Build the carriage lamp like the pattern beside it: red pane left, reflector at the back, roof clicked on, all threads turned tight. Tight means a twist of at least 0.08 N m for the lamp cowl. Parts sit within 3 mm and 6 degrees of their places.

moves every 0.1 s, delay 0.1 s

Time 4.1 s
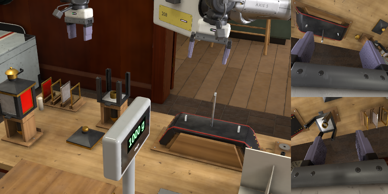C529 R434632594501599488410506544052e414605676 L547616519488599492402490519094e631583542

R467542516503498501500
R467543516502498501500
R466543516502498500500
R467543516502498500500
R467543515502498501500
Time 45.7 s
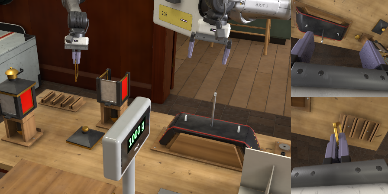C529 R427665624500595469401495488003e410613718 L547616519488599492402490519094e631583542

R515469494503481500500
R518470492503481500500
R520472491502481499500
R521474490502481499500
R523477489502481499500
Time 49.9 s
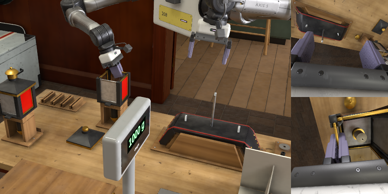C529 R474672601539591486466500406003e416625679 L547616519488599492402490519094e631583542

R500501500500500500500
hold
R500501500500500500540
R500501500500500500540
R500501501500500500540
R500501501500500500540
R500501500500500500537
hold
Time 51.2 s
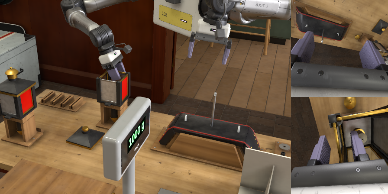C529 R474672601540591486466500406044e416625679 L547616519488599492402490519094e631583542

R500489500
R499479500
R494468499
R487461497500502501500
R474460495500504501500
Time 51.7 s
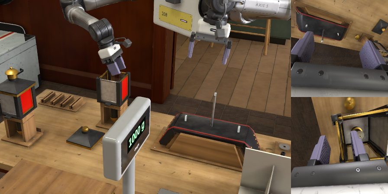C529 R472662601540591486465500406044e415618680 L547616519488599492402490519094e631583542

R463464491501507501500e494474507
R454471487501509500500
R451479482500509501500
R452495477500509501500
R456509473500509501500
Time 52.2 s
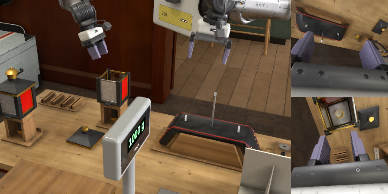C529 R451646595536591481453500412044e413610682 L547616519488599492402490519094e631583542

R465526470500510501500
R476539470500510501500
R487548472500510500500
R495551473500510500500
R501553475500510501500
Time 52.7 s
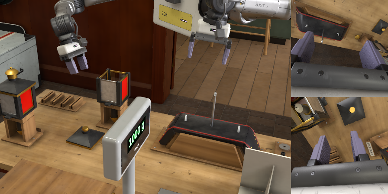C529 R436663580532592476438501422044e418619672 L547616519488599492402490519094e631583542

R505554476499510501500
R508554478499510501500
R510554479499509500500
R512552481499507500500
R513548483500506500500
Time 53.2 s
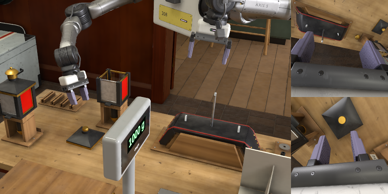C529 R438691568527591470425500433044e428633661 L547616519488599492402490519094e631583542

R511538487
R508526491
R504513495
hold
hold
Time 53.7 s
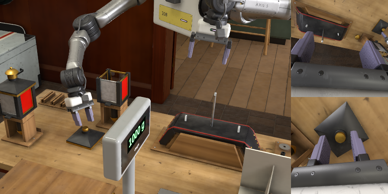C529 R442705563526591469423501436044e434639655 L547616519488599492402490519094e631583542

hold
R502508498
R504515496
R506519495
R505516495
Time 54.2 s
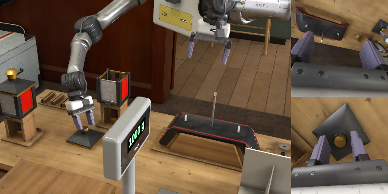C529 R444710562526591469423501436044e438642653 L547616519488599492402490519094e631583542

R503510497
hold
hold
hold
R500500500500501500460
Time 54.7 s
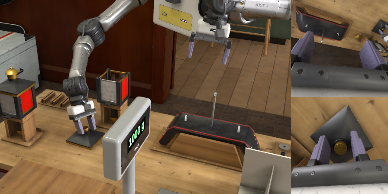C529 R444713561526591469423500436044e439643652 L547616519488599492402490519094e631583542

R500500500500501500460
R500500500500500500460
hold
R500500500500500500462
hold
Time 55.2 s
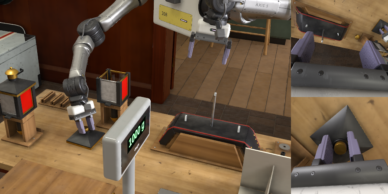C529 R444713561526591469423500437031e439643652 L547616519488599492402490519094e631583542

R500498501
R497491503
R494481506
R490469510
R488460513
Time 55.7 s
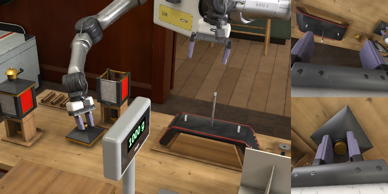C529 R443705563526592469422500437031e434639656 L547616519488599492402490519094e631583542

R487456514
R487455515e476474519
R488455514e479474518
R487455515e481475518
R487453515e483475519
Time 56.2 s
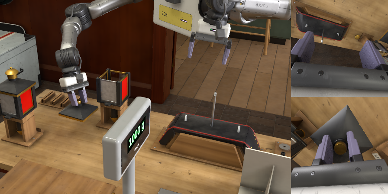C529 R436682571526592469422500437031e422627666 L547616519488599492402490519094e631583542

R487451516e484474519
R487449516500499500500e485472520
R488449517
R489448517500499500500
R490448517500498500500
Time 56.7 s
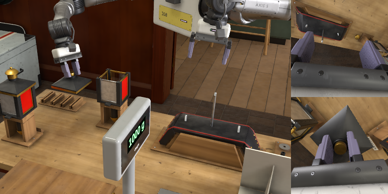C529 R430655581526591469423500436031e415613677 L547616519488599492402490519094e631583542

R492447516
R493447516
R496447516500499500500
R500448516
R505448516500499500500
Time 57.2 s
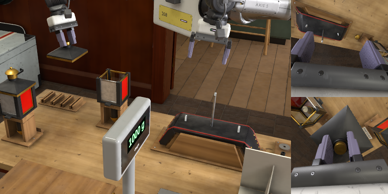C529 R427627589526591469424500434031e412599684 L547616519488599492402490519094e631583542

R511449514
R521452512501499500500
R531459509501498500500
R542474504e504481494
R550488499500499499500e505487489
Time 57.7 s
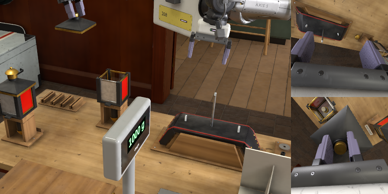C529 R441605595527592470426500433031e413587685 L547616519488599492402490519094e631583542

R553503494e506495482
R551514491500499500500e506501480
R549523490e507505477
R543529490500499499500e507510477
R530533492e504515484
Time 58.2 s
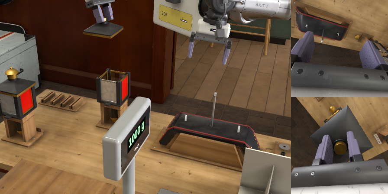C529 R467613590528592471427500432031e416588674 L547616519488599492402490519094e631583542

R516535495e501517492
R506537499
R501538500
R499538500
R499538500
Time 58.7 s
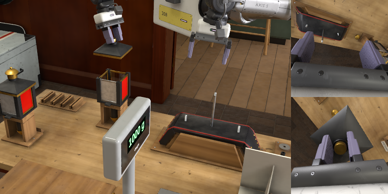C529 R471633589528591471427501432031e416598672 L547616519488599492402490519094e631583542

R499537500
R500536500
R500531500
R500523501
R500512501
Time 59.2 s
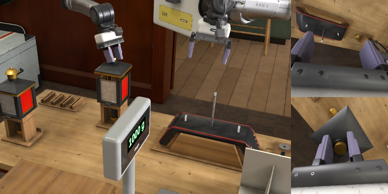C529 R471651589528591471427501432031e416609672 L547616519488599492402490519094e631583542

hold
hold
R500503500
R500507500500501500500
R500508500
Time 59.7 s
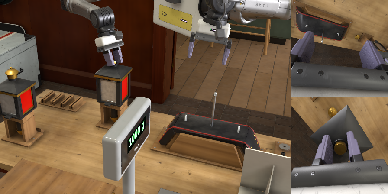C529 R471653589528591471427501432031e416610672 L547616519488599492402490519094e631583542

R500506500
R499506500
R500507500
R501508500
R501510499
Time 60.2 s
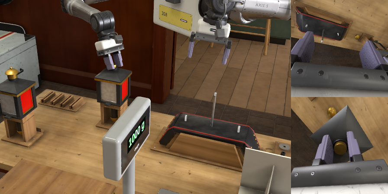C529 R471656589528591470426500432031e416612673 L547616519488599492402490519094e631583542

R502515499
R503518498
R503518498
R503516498e502505497
R502511499
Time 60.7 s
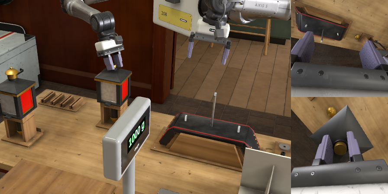C529 R471657589527592470426500433031e416611672 L547616520488599492402489519094e631583542

R501506500
R501502500
R501499500
R501498500
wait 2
R501499500500499500513
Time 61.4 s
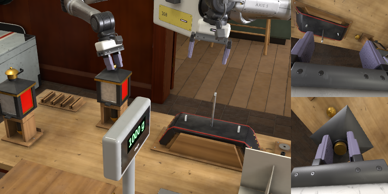C529 R471657589527592470426500433031e416611672 L547616519488599492402490519094e631583542

hold
hold
hold
hold
hold
R499496500
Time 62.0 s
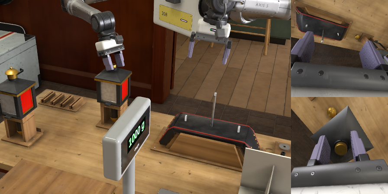C529 R471656589527592470427500432044e416611672 L547616519488599492402490519094e631583542

R499489500
R500481500
R500474500
R500474500
R500478500
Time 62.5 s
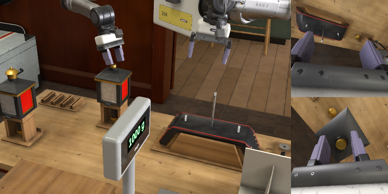C529 R471647589527592470427500432044e416605672 L547616519488599492402490519094e631583542

R500487501
R500494500
hold
hold
hold
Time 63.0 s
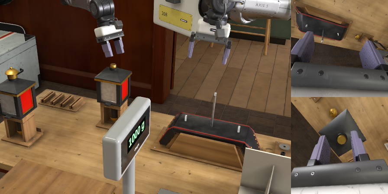C529 R471642589527592471427500432044e416603672 L547616519488599492402490519094e631583542

hold
B499501498
R499500499 B498503497
R498500499500499500500 B497505495
R497500498 B497506494
R496500499500499500500 B496507492
R495500498500498500500 B495509491
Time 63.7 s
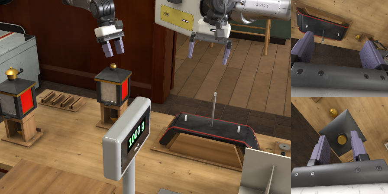C529 R471642589527592470426500432044e419604674 L547616519488599492403490520094e632583539

R495500498500497500500 B494510489
R495500496 B493511488
R494500497500498500500 B492512487
R494501497500497500500 B492513486
R494501497500497500500 B492513486
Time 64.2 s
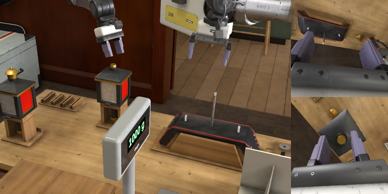C529 R471642589527591470426500432044e426604677 L547616517487599492404490524094e632583533

R493500496500497500500 B491513485
R492499496500497500500 B491513485
R493500496500497500500 B491514484
R492500495500497500500 B490514485
R492500495500497500500 B490513485
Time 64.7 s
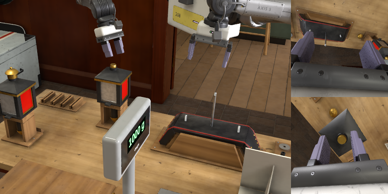C529 R471642589528591470426500432044e435605681 L546616514487599493405490530094e633583526

R493500496500497500500 B490513485
R493500495500497500500 B491512485
R493500495500497500500 B491512486
R494500496 B491511488
R494500496500498500500 B492510489
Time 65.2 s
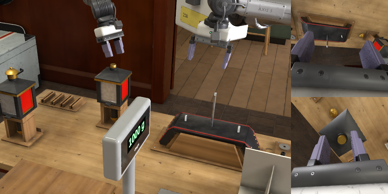C529 R471642589528591470427500432044e444605683 L547616513487599494407490535094e633583520

R495500496500498500500 B493509489
R494500496500498501500 B494507490
R496500498 B494506492
R497501499500499500500 B495505494
R498500498 B497504496
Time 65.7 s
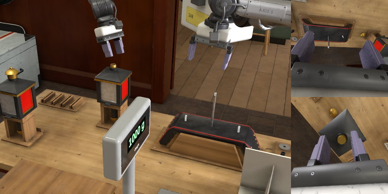C529 R471642589527592470426500433044e450606684 L547616512486599494408490538094e634583517

R498500498500499500500 B498503497
hold
hold
hold
hold
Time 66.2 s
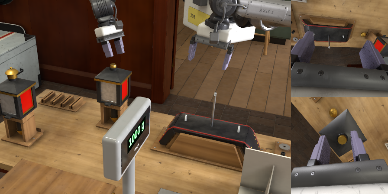C529 R471643589527592470426500432044e451606684 L547616512486599494408490539094e634583516

R502494500499498502518
R506490502499495505500
R516493503498491509500
R525500504497488512500
R530509505497487513500
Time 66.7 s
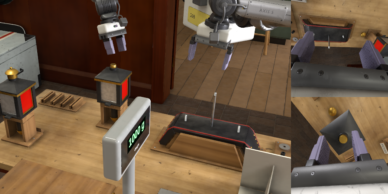C529 R476640590521593471433492426056e451602683 L547616512486599494408490539094e634583516

R529515505498486513500
R527519504498486514500
R525521503498486514500
R524524503499486513500
R522526503500486513500
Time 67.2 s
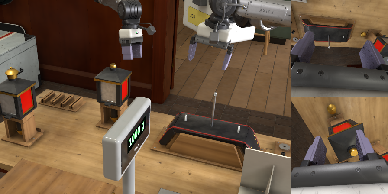C529 R490649592505595471459475412062e453603678 L547616512486599494408490539094e634583516

R520528502501486514500
R519529501501486514500
R517530500501486513500
R514531499502486513500
R511532499503486514500
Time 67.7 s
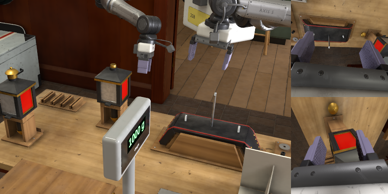C529 R500665592488595471490470405062e457607667 L547616512486599494408490539094e634583516

R509533498503487514500
R506534497503487513500e513507477
R504534496504487513500
R501533495504486514500
R499533495504487513500
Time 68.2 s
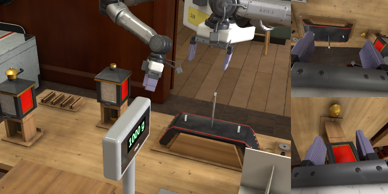C529 R504682590472592473520478405062e463611655 L547616512486599494408490539094e634583516

R495534495505487513500
R493534493506487513500
R490536491506488513500
R487537490505490511500
R487531492504494507500
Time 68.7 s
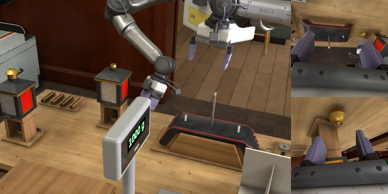C529 R500701586456586474545496411062e471618646 L547616512486599494408490539094e634583516

R489522494502497503500
R494511497
hold
hold
R496506499
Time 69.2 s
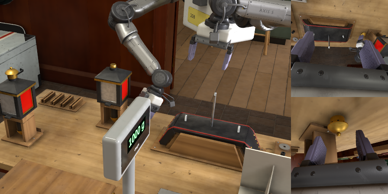C529 R496709584454585474549500413062e473622645 L547616512486599494408490539094e634583516

R493512497
R490517496
R490519495e502517505
R491518495e502521507
R493514497e502518506
